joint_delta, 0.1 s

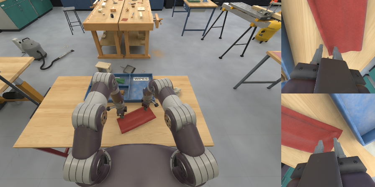R joints -17 67 15 68 0 29 -44, 516 -52 848, 1 0 -100, 87 -49 0, 36. L joints -6 56 22 90 0 12 -84, 443 152 850, 0 0 -100, -100 -1 0, 36. Torso joints 821. Base. Head 0 52. Camera 19 1 1689, 61 0 -79, 0 -100 0

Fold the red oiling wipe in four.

R486468520540499473560500 L485500494492499515427500 B500500500
